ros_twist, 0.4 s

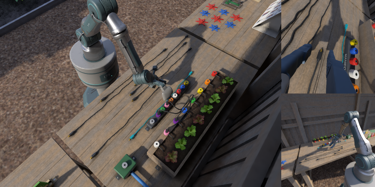R 571 163 45, 12 66 -74, 96 11 24, 48. Base. Camera 944 -373 987, -38 34 -86, 68 73 -1

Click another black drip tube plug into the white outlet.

twist: {linear: {x: -0.024, y: -0.001, z: -0.022}, angular: {x: 0.00, y: 0.00, z: 0.00}}
gripper: {position: 0.023}
cmd_vel: {linear: {x: 0.000, y: 0.000}, angular: {z: 0.000}}
